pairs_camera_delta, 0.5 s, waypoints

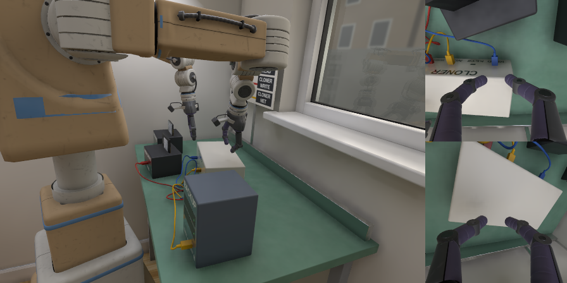R 61 14 858, -11 75 65, -44 -62 65, 27, tips 0 -22 146, 0 22 146. L -81 -24 1001, 10 96 28, -21 -25 94, 27, tips 0 22 146, 0 -22 146. Base. Camera 446, 4 -94 -33

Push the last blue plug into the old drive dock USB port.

R: position x=+24 y=+28 z=-63 rotation rx=-12.5 ry=+32.4 rz=+19.9 grip=+1 thumb thumb_x=+0 thumb_y=+0 thumb_z=+0 index index_x=+0 index_y=+0 index_z=+0 | L: position x=+10 y=-8 z=+1 rotation rx=+0.3 ry=-0.3 rz=-1.7 grip=+1 thumb thumb_x=+0 thumb_y=+0 thumb_z=+0 index index_x=+0 index_y=+0 index_z=+0 | base forward=+0 left=+0 turn_left=+0.0
